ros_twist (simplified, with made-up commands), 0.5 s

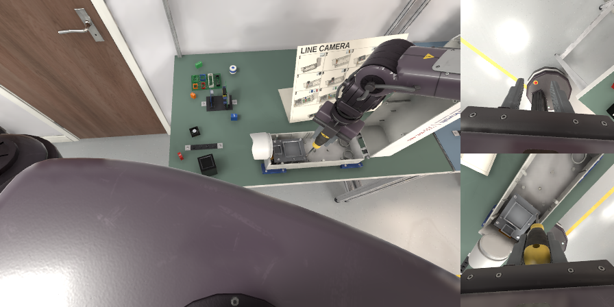R 483 -146 1054, 0 0 -100, -36 -93 0, 31. L 108 539 1054, -1 0 -100, 87 -50 0, 44. Base. Head 20 66. Camera 110 23 1600, 38 14 -91, 34 -94 0

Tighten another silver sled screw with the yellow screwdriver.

right_twist: {linear: {x: 0.001, y: -0.006, z: 0.000}, angular: {x: -0.01, y: 0.00, z: 2.11}}
right_gripper: {position: 0.000}
left_twist: {linear: {x: 0.000, y: 0.000, z: 0.000}, angular: {x: 0.00, y: 0.00, z: 0.00}}
left_gripper: {position: 0.044}
cmd_vel: {linear: {x: 0.000, y: 0.000}, angular: {z: 0.000}}
head: {pan: 0.00, tilt: 0.00}
